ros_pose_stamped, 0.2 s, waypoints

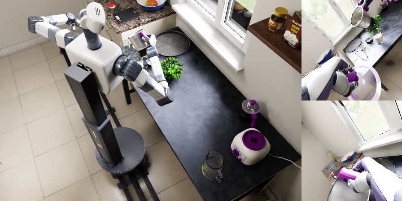R 538 42 1138, 18 95 -26, 98 -17 9, 0, tips 15 39 122, 21 53 124, 5 45 120, -11 47 118, -28 48 108. L 440 508 1028, 12 -10 -99, -72 67 -16, 12, tips 17 -27 123, 24 -58 128, 3 -49 124, -12 -47 122, -28 -49 109. Base. Camera -626 -893 2359, 47 37 -80, 57 -82 -5
right_pose: {position: {x: 0.5382, y: 0.0416, z: 1.1382}, orientation: {x: -0.589, y: -0.531, z: -0.487, w: 0.366}}
right_gripper: {position: 0.0000}
right_thumb: {thumb_x: 0.0151, thumb_y: 0.0394, thumb_z: 0.1219}
right_index: {index_x: 0.0206, index_y: 0.0532, index_z: 0.1242}
right_middle: {middle_x: 0.0046, middle_y: 0.0450, middle_z: 0.1201}
right_ring: {ring_x: -0.0114, ring_y: 0.0467, ring_z: 0.1179}
right_little: {little_x: -0.0283, little_y: 0.0484, little_z: 0.1079}
left_pose: {position: {x: 0.4404, y: 0.5081, z: 1.0280}, orientation: {x: -0.399, y: 0.914, z: -0.070, w: 0.034}}
left_gripper: {position: 0.0121}
left_thumb: {thumb_x: 0.0168, thumb_y: -0.0265, thumb_z: 0.1229}
left_index: {index_x: 0.0236, index_y: -0.0584, index_z: 0.1276}
left_middle: {middle_x: 0.0034, middle_y: -0.0488, middle_z: 0.1244}
left_ring: {ring_x: -0.0122, ring_y: -0.0467, ring_z: 0.1215}
left_little: {little_x: -0.0278, little_y: -0.0488, little_z: 0.1094}
base: {forward: 0.0000, left: 0.0000, turn_left: 0.000}

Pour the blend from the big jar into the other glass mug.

right_pose: {position: {x: 0.5641, y: 0.0772, z: 1.1371}, orientation: {x: -0.567, y: -0.558, z: -0.467, w: 0.385}}
right_thumb: {thumb_x: 0.0200, thumb_y: 0.0723, thumb_z: 0.1050}
right_index: {index_x: 0.0186, index_y: 0.0262, index_z: 0.1092}
right_middle: {middle_x: 0.0049, middle_y: 0.0431, middle_z: 0.1188}
right_ring: {ring_x: -0.0134, ring_y: 0.0596, ring_z: 0.1246}
right_little: {little_x: -0.0280, little_y: 0.0470, little_z: 0.1072}
left_pose: {position: {x: 0.4392, y: 0.5079, z: 1.0289}, orientation: {x: -0.399, y: 0.914, z: -0.071, w: 0.034}}
left_gripper: {position: 0.0000}
left_thumb: {thumb_x: 0.0222, thumb_y: -0.0635, thumb_z: 0.1078}
left_index: {index_x: 0.0177, index_y: -0.0253, index_z: 0.1116}
left_middle: {middle_x: 0.0045, middle_y: -0.0421, middle_z: 0.1205}
left_ring: {ring_x: -0.0122, ring_y: -0.0474, ring_z: 0.1216}
left_little: {little_x: -0.0277, little_y: -0.0487, little_z: 0.1094}
